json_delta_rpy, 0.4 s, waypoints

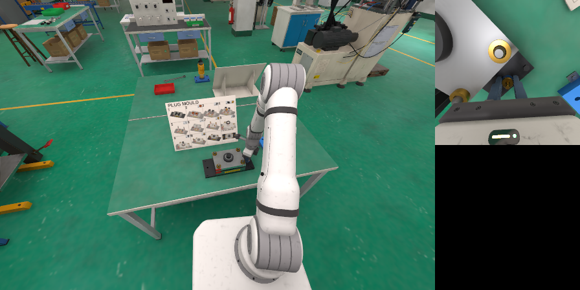R 530 -82 829, 0 0 -100, 83 -56 0, 24. Base. Camera 1 144 1601, 64 -5 -76, -8 -100 0

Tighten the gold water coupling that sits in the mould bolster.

{"arm": {"position": {"x": 0.2, "y": -0.4, "z": 0.8}, "rotation": {"roll": 0.1, "pitch": -0.3, "yaw": -32.8}, "grip": 0.00}, "base": {"forward": 0.2, "left": 0.0, "turn_left": 0.0}}
